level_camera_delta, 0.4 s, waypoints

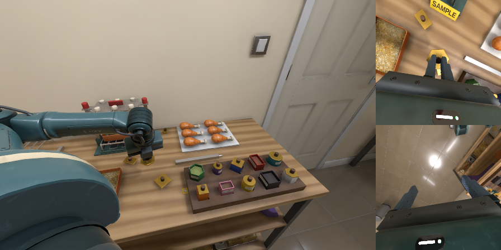R 499 194 -65, 0 100 0, -83 0 56, 110. L -153 409 390, -14 94 31, 92 0 40, 13. Base. Head 34 34. Camera 524, 0 57 82, 100 0 0

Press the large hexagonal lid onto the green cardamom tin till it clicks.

R500500500 L645497487500495500487 B500500500
